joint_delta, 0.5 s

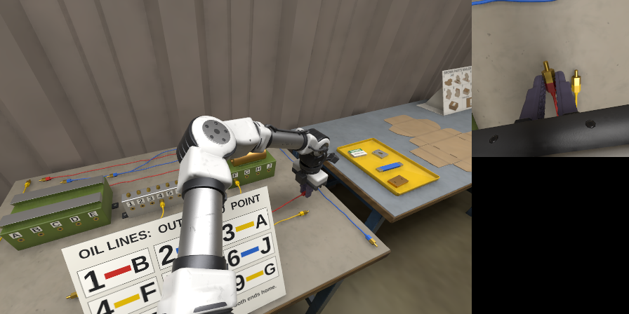R joints 12 109 117 80 -114 -62 -1, 651 -463 65, 2 -12 -99, -99 -14 0, 15. Torso joints 676. Base. Camera 250 -33 631, 74 -30 -61, -37 -93 0

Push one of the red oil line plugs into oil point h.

R466516447506529444282485 T499 B500500500
